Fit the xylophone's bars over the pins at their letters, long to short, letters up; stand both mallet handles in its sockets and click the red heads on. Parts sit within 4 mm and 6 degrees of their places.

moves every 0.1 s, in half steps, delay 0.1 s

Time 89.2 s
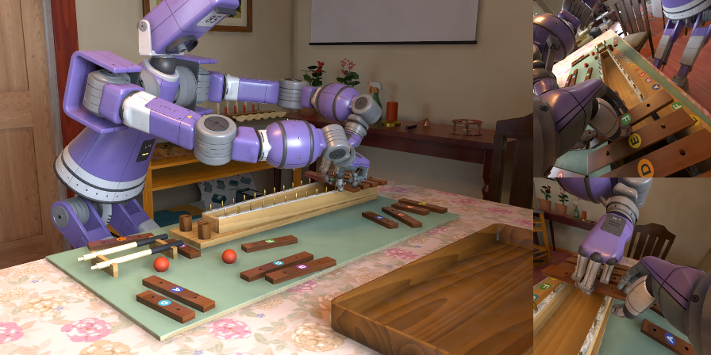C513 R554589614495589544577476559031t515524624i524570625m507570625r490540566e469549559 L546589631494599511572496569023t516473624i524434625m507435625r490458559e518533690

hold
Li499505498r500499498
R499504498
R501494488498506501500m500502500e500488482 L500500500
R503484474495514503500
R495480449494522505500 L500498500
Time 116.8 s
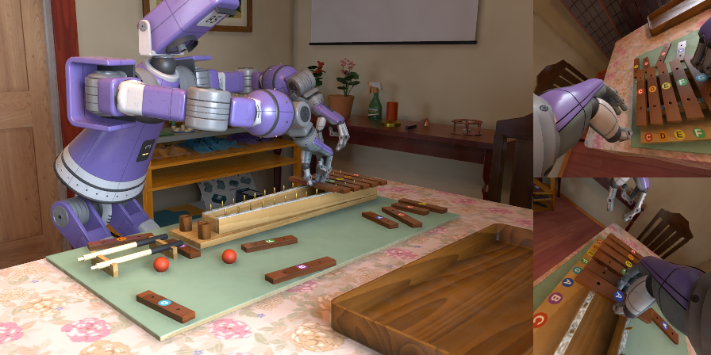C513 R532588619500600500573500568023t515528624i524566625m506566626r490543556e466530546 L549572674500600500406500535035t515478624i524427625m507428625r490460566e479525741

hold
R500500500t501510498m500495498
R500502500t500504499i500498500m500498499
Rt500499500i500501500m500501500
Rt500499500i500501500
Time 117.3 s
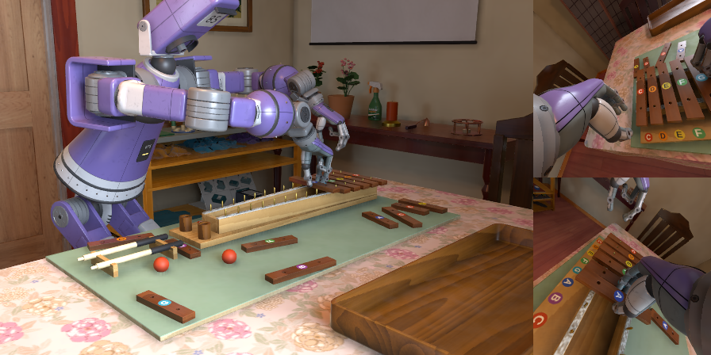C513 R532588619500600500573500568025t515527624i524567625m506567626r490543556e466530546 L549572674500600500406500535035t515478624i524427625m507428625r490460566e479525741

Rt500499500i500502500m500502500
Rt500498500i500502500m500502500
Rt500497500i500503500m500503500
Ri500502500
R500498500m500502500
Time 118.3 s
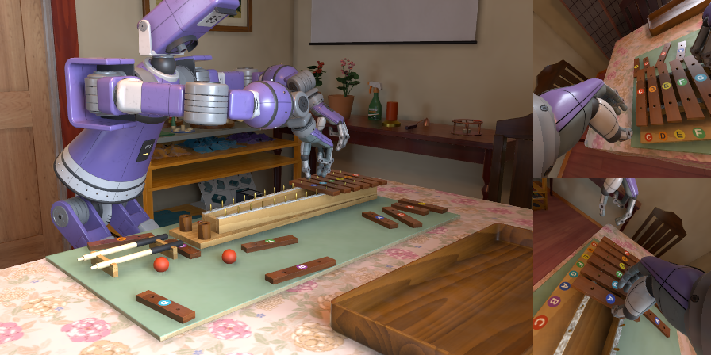C513 R532579615500600500580500560036t515521624i524572625m506573626r490540564e464525542 L549572674500600500406500535035t515478624i524427625m507428625r490460566e479525741

R488500419501534502500e464488451
R486512406500538500500e458498447
R486516406500538500500m500499500e454500449
R487516408500536500500
R487516408498536501500
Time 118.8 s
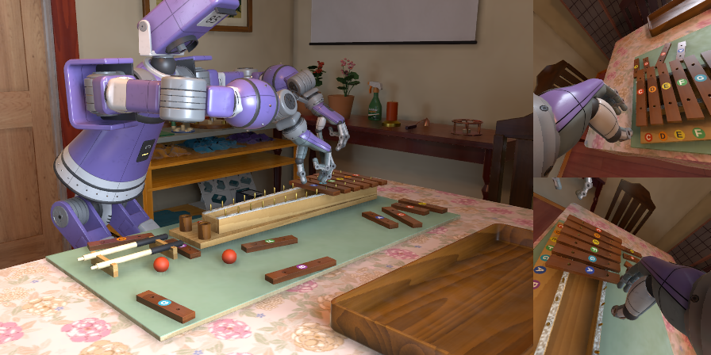C513 R528581591500600501595499530036t515521624i524572625m506572626r490540566e453524529 L549572674500600500406500535035t515478624i524427625m507428625r490460566e479525741

R486516406498538501500
R486516409500538500500
R487514408500536500500e457502468
R486514406498536501500e462500474
R486514406498538501500e464504478
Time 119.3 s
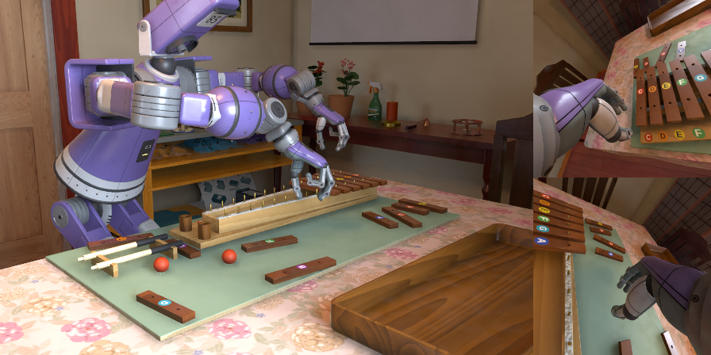C513 R525585566500600500600500496035t515521624i524572625m506572626r490540566e441526520 L549572674500600500406500535035t515478624i524427625m507428625r490460566e479526741

R486516406500538500500e462506479
R486516406500538500500e463506480
R486516404498538501500e467508483
R486516406498538501500e470508486
R487516408500538500500e474506488
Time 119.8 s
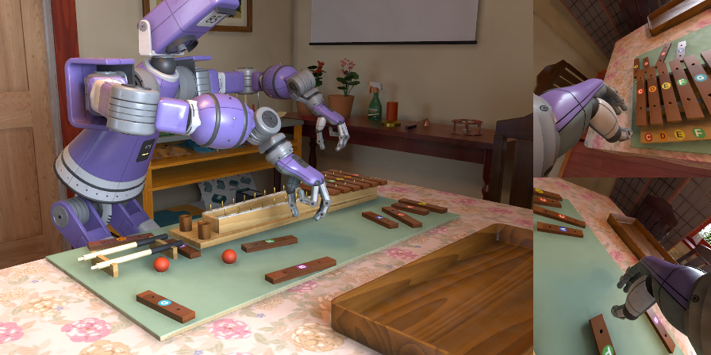C513 R521589540500600500592500460035t515521624i524572625m506572626r490540566e432528514 L549572674500600500406500535035t515478624i524427625m507428625r490460566e479525741

R488514410500536500500e478508491
R488516405500536500500e480504492
R487516408498536501500
R487514408498538501500
R486518415500536500500
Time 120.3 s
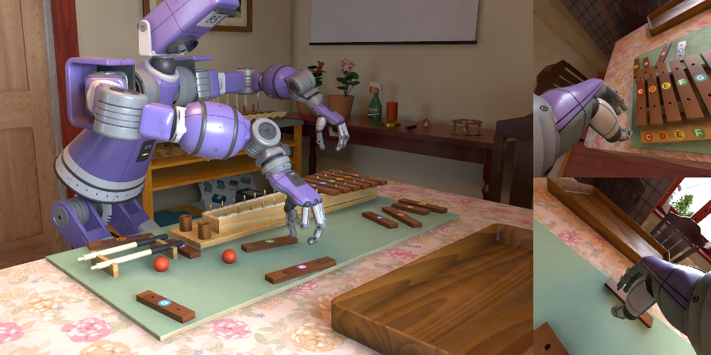C513 R517593515500600500573500432035t515521624i524572625m506572626r490540566e427529513 L549572674500600500406500535035t515478624i524427625m507428625r490460566e479525741

R488522428499532498500
R493528454497522499500
R499528480498512501500
R501518497500506500500
R501506502
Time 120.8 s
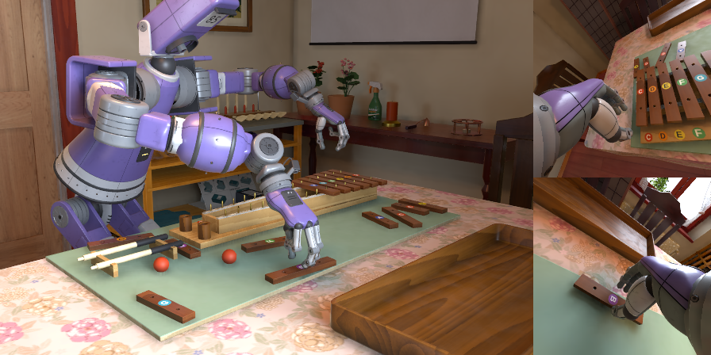C513 R516600504500600500559500419035t515521624i524572625m506572626r490540566e428533513 L549572674500600500406500535035t515478624i524427625m507428625r490460566e479525741

hold
R500500500
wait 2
R501510502
R502520504
R501520502e508502503
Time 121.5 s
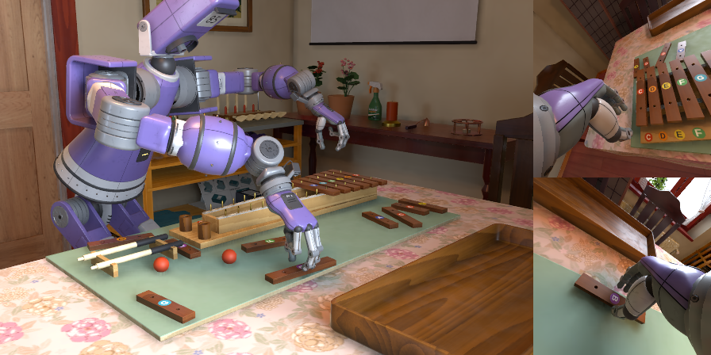C513 R516602504500600500559500419035t515521624i524572625m506572626r490540566e428534514 L549572674500600500406500535035t515478624i524427625m507428625r490460566e479525741

R500516500t500503500i500498500m500497500
R500508500t500505500i500496500m500494500
R500504500t500505500i500496500
R500502500t500505500i500496500m500494500
Rt500501500i500496500m500494500
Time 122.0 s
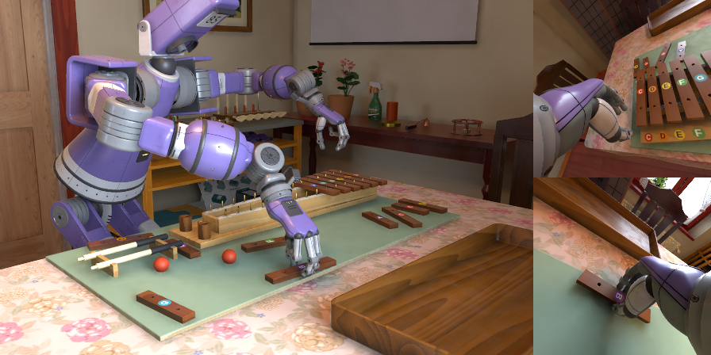C513 R516604504500600500559500419026t515526625i524568625m506567626r490540566e429534514 L549572674500600500406500535035t515478624i524427625m507428625r490460566e479525741

Rt500499500i500496500m500499499
Ri500495500
Rt500506499i499500500m500497499
Rt500512498i499499500m500494499r500500498
Rt501515496i499497498m500493498r500500497
Rr500500497
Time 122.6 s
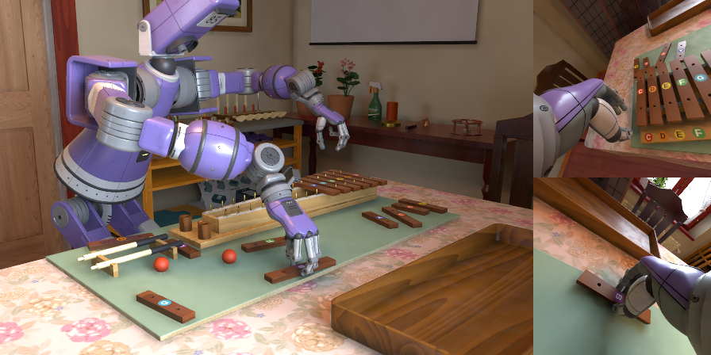C513 R516604504500600500559500419024t515526625i523566626m506565626r490540565e429534514 L549572674500600500406500535035t515478624i524427625m507428625r490460566e479525741

Rt501512497i500495498m500492497r500500497
Ri500495499r500500497
Rr500500497
R500496500
R500482500500498500500r500501497
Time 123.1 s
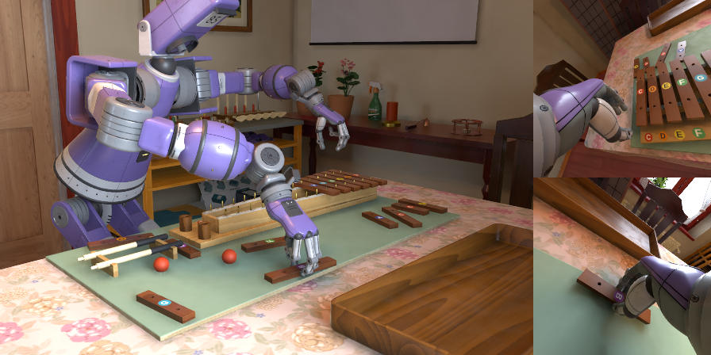C513 R516604504500600500559500419023t516527624i524565625m507565626r490540560e429534514 L549572674500600500406500535035t515478624i524427625m507428625r490460566e479525741

R501464502500494500500
R502442513500484500500
R503430528500472500500m499492497r500501499
R505440549500466500500
R506460571500464500500e496476497
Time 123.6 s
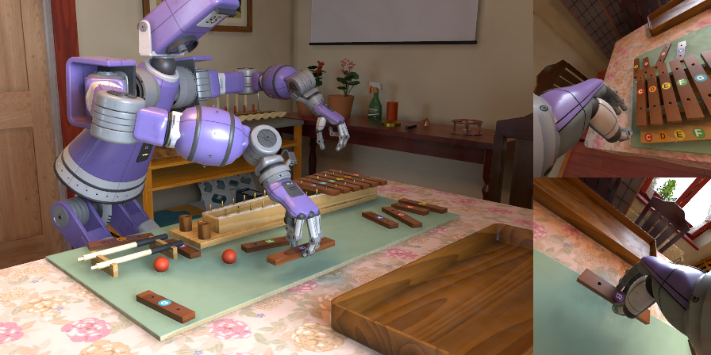C513 R516591508500600500570500429023t516527624i524565625m507565626r490542557e425529512 L549572674500600500406500535035t515478624i524427625m507428625r490460566e479525741

R508476583500462500500r500501499
R506488589501462502500
R508492592501462502500
R509492589500462500500
R509492589500462500500e520494508
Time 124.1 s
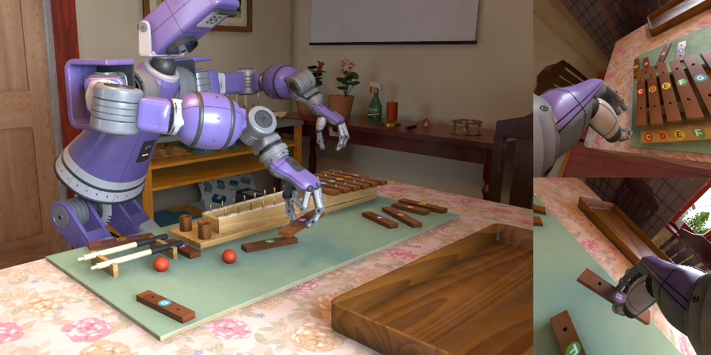C513 R518586532500600500591500458023t516527624i524565625m506565626r490543556e427527513 L549572674500600500406500535035t515478624i524427625m507428625r490460566e479526741

R507492590502462499500e526490512
R506494589502464499500
R506494589501464502500
R509492589501464502500
R509492589502464499500
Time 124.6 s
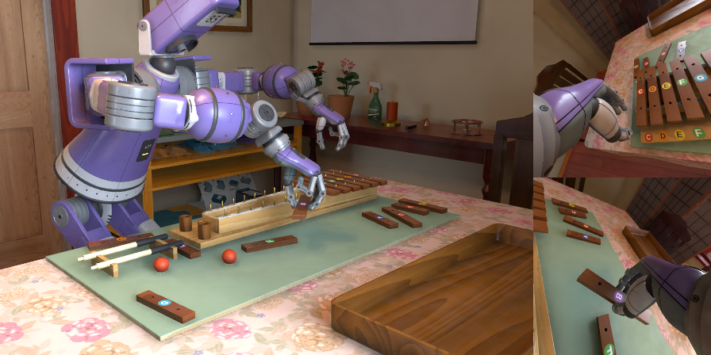C513 R520584556500600500600500492023t516527624i524565625m506565625r490543556e435525516 L549572674500600500406500535035t515478624i524427625m507428625r490460566e479525741

R508492588502464499500e538492521
R508492588500462500500e542490526
R509492589500462500500e543494528
R507494590502464499500e541498529
R507492590500462500500e543496532
